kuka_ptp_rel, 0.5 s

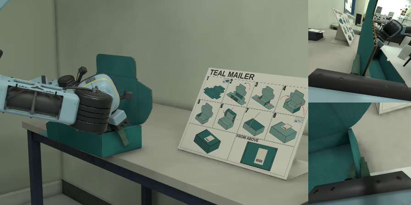R joints 106 26 -83 98 52 -78 60, 601 -70 818, 46 10 -88, 22 -98 0, 9. L joints 75 40 -34 80 126 -62 -73, 616 179 914, 22 -96 -15, -97 -22 -3, 3. Torso joints 343. Base. Camera -49 -1476 1235, 47 86 -18, 88 -48 -1

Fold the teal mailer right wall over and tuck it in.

R: PTP_REL {A1 -1.48, A2 -0.30, A3 -0.65, A4 -0.83, A5 -1.67, A6 1.04, A7 0.44}
R: GRIP(8.5)
L: GRIP(0.0)
